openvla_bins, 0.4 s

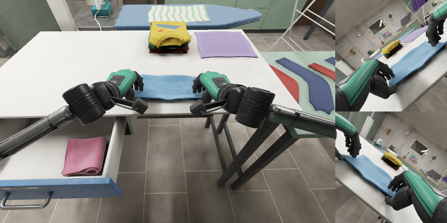R 98 -51 511, -16 28 95, -19 -95 25, 22, tips 15 28 124, 21 65 125, 4 66 125, -12 66 122, -28 67 109. L -97 -59 517, 15 27 95, -18 95 -24, 22, tips 15 -28 124, 21 -65 125, 4 -65 125, -12 -66 121, -27 -68 109. Base. Head 0 42. Camera 1283, 0 -65 -76

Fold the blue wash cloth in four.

128 142 117 121 130 127 58 128 128 128 128 128 128 128 128 128 128 128 128 128 128 128 128 142 117 120 126 129 59 128 128 128 128 128 128 128 128 128 128 128 128 128 128 128 128 128 128 128 128
